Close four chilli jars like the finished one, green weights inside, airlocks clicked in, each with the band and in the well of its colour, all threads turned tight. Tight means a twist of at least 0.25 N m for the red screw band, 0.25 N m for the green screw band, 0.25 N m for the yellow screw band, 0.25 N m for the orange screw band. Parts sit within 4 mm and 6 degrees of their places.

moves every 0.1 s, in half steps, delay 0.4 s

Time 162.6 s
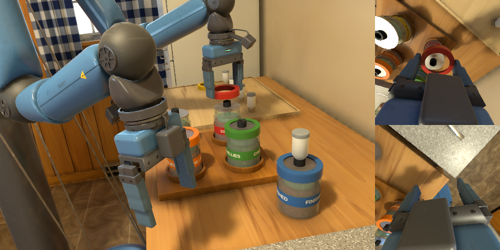C523 R483577343512599492443500418094e413543391 L516570443500600501584499554082e447529479

L498500501
hold
hold
L501506502499500503500
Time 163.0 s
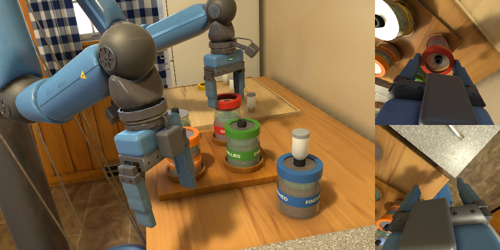C523 R483577344512599492443500418094e413543391 L516573442501600501583499556082e447529479

L501512504
L503514501
L500514500
L499512498
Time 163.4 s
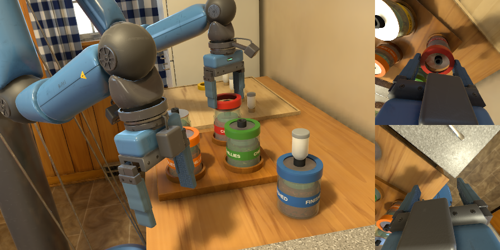C523 R483577343512599492443500418094e413543391 L516573442501600501583499556082e447529479

L499510498
L500506500
L500504500
hold
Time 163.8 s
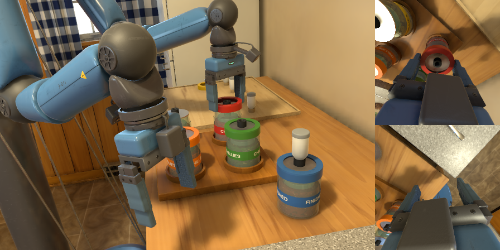C523 R483577344512599492443500418094e413543391 L517576442500600500583500556082e447529479

hold
L500504500498528501500
L500504500498560501500
L500504500498582501500
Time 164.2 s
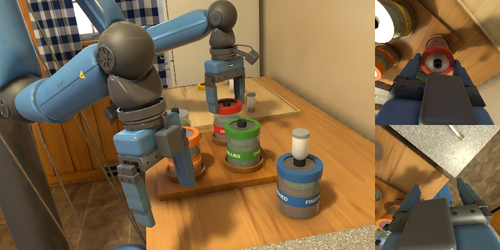C523 R483577343512599492443500418094e413543391 L516577442500600500583500556082e447529479

L500504500498598501500
L500504500500604500500
L500504500500606500500
L500504500501606502500
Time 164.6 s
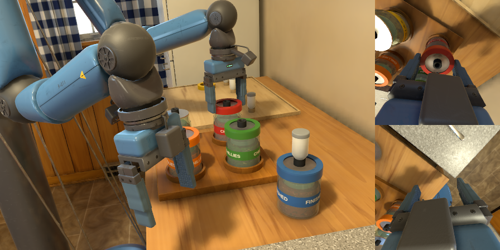C523 R483577343512599492443500418094e413543391 L516577442500600500596500529082e447529479

L500504500500606500500
L500504500500606500500
L500504500500606500500
L499504503500606500500
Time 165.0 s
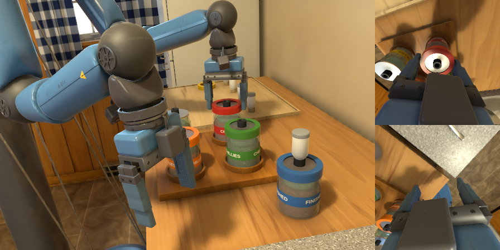C523 R483577344512599492443500418094e413543391 L517577442500600500588500452082e447529479

L501504502500606500500
L501504502500606500500
L501504502500606500500
L501504502500606500500
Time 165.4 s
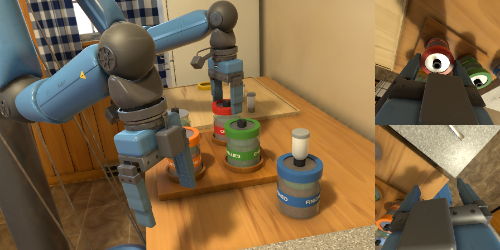C523 R483577343512599492443500418094e413543391 L517577442500600500526500404082e447529479

L501504502500606500500
L501504502500606500500
L501504502500606500500
L501504502500606500500
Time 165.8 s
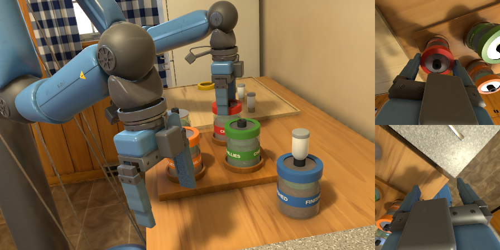C523 R483577343512599492443500418094e413543391 L517578442500600500440500420082e447529479

L501504502500606500500
L501504502498606501500
L501504502498606501500
L501504502500606500500
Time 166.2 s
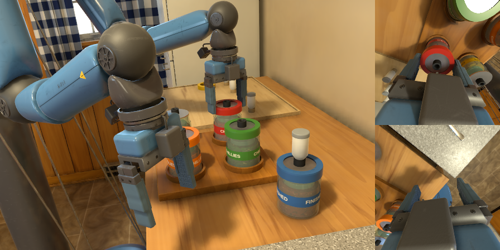C523 R483577343512599492443500418094e413543391 L517578442500600500401500488082e447529479

L501506502499606498500
L501504502499606498500
L501504502500606500500
L503504501498606501500
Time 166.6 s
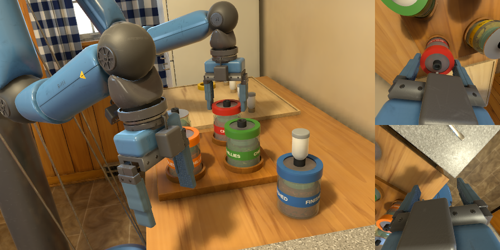C523 R483577343512599492443500418094e413543391 L517578442499600500417500555082e447529479

L501504502498600501513
L500504500500562500500
hold
hold
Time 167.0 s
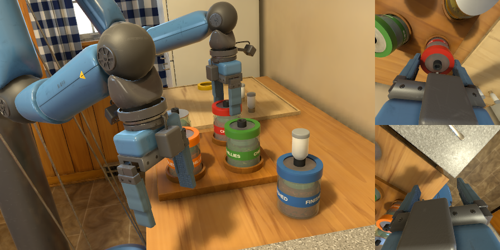C523 R483577343512599492443500418094e413543391 L516578442500600500483500598082e447529479

L500500500498494501500
L500500500498460501500
L500500500500422500500
L500500500502406499500
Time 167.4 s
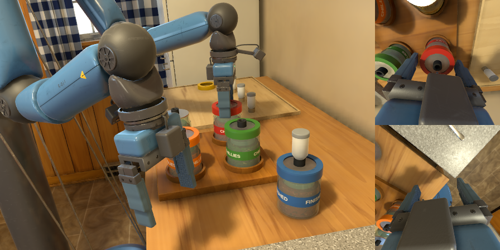C523 R483577344512599492443500418094e413543391 L517579442500600500520500598094e447529479

L500500500500404500500
L500500500500404500500
L500500500500404500500
L498500501500404500500
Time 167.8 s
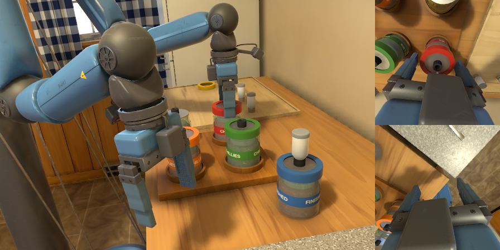C523 R483577344512599492443500418094e413543391 L517579442500600500471500596094e447529479

L498500501501404502500
L500500500501404502500
L500498500500404500500
L500500500500404500500
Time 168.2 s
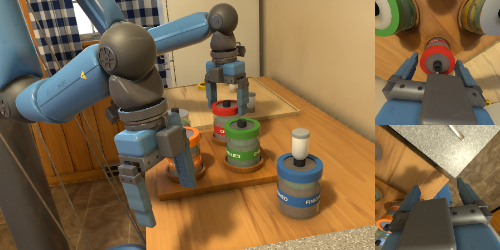C523 R483577343512599492443500418094e413543391 L517579442500600499419500559094e446529480

L500500500500404500500
L500500500500404500500
L498500501501404502500
L498500501501404502500
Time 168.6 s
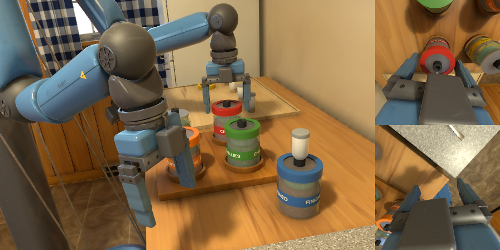C523 R483577343512599492443500418094e413543391 L517579442500600499401500488094e446529480

L500500500500404500500
L500500500500404500500
L500500500500410500478
L500500500500444500500
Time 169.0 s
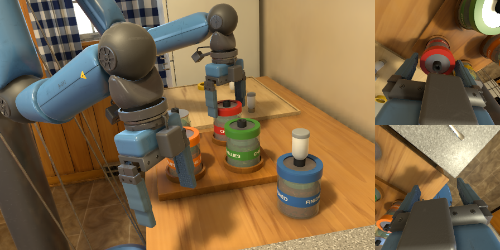C523 R483577343512599492443500418094e413543391 L516579442499600500435499424094e447529480

hold
hold
hold
hold
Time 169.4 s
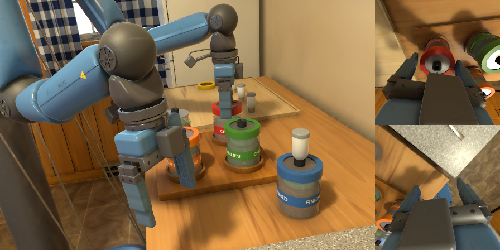C523 R483577343512599492443500418094e413543391 L517579442500600499497499400094e446529480

hold
hold
L500502500500518500500
L499508503500552500500
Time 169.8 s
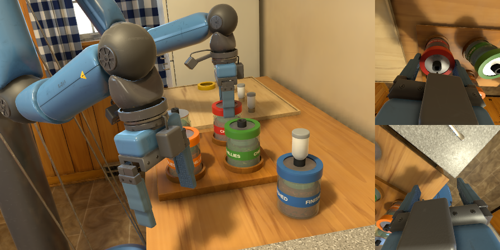C523 R483577343512599492443500418094e413543391 L517579442500600499500499400080e446529480

L499514503500574500500
L499518503500580500500
L499520503500582500500
L499520503500582500500
L499520503500582500500
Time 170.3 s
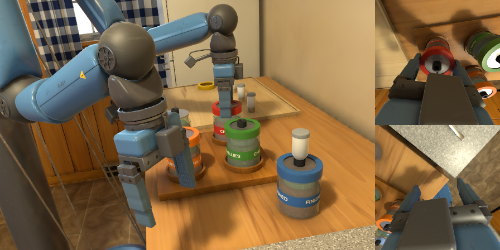C523 R483577343512599492443500418094e413543391 L517579442500600500468500405080e447529479

L499522503500582500500
L499522503500582500500
L499520504500582500500
L499520504500582500500
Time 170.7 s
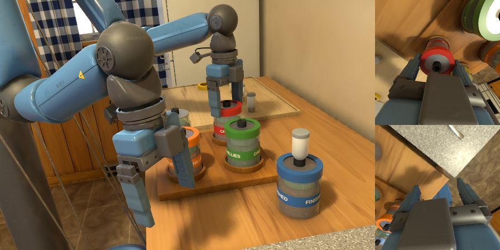C523 R483577343512599492443500418094e413543391 L517579442500600500418500442080e447529479

L499522504500582500500
L499520504500582500500
L499520504500582500500
L499522503500578500500
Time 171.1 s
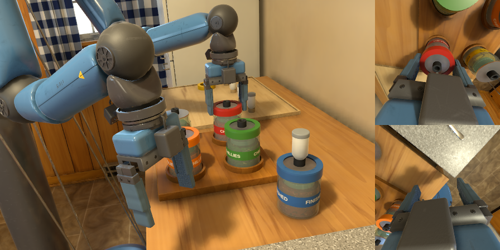C523 R483577343512599492443500418094e413543391 L516580442500600500400500501080e447529479

L499522503500564500500
L499520504498550501500
L499520504498544501500
L499522504500542500500
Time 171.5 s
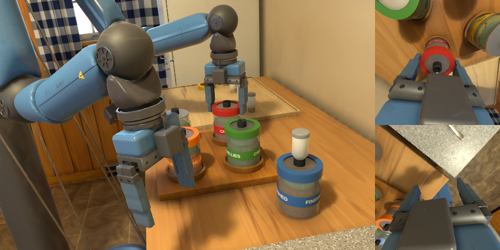C523 R483577343512599492443500418094e413543391 L516580442500600500419500558080e447529479

L499522503498544501500
L499522503498546501500
L499520504500546500500
L499520504500540500500
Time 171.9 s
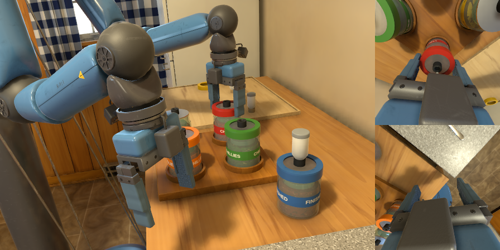C523 R483577343512599492443500418094e413543391 L516580442500600500443500582081e447529479

L499520503501524502500
hold
hold
L501510502
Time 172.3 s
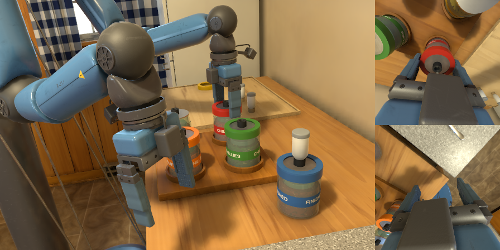C523 R483577344512599492443500418094e413543391 L516580442500600499471501596081e446529480

L500500500501504502514
L500498500
L500498500
hold
hold
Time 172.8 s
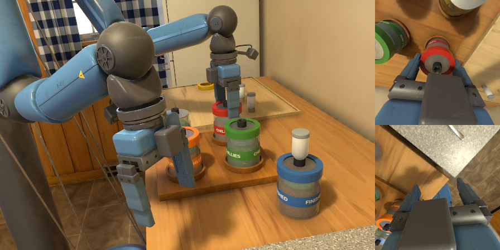C523 R483577344512599492443500418094e413543391 L517580442500600499474501597080e446529480

hold
L500496500
L500478500
L500456506500496500500
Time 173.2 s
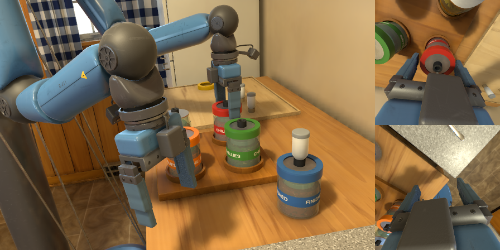C523 R483577343512599492443500418094e413543391 L517580442499600500475500597094e447529480

L498450534500472500500
L498458566500446500500
L497478583500432500500
L495500590501428502500
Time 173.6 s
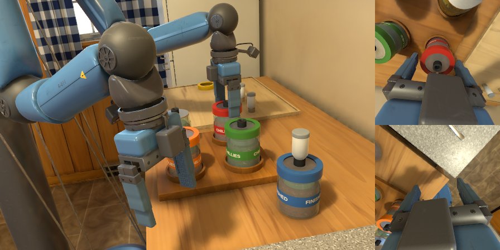C523 R483577343512599492443500418094e413543391 L517576442499600500475500597094e447529480

L495512590503428501500
L497514587503426501500
L496516585500426500500
L497516587500428500500
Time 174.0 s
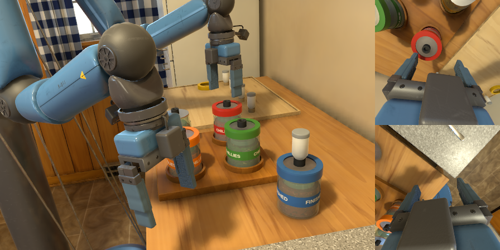C523 R483577343512599492443500418094e413543391 L516569457500600499437501578094e444532487

L497516587503428501500
L497516587503428501500
L497516587502428499500
L497514587502426499500
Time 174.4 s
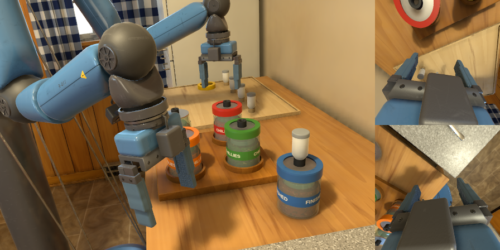C523 R483577343512599492443500418094e413543391 L515572477500600499405500532094e440535495

L495516588500426500500
L497516587500428500500
L497514587503428501500
L497514587503428501500
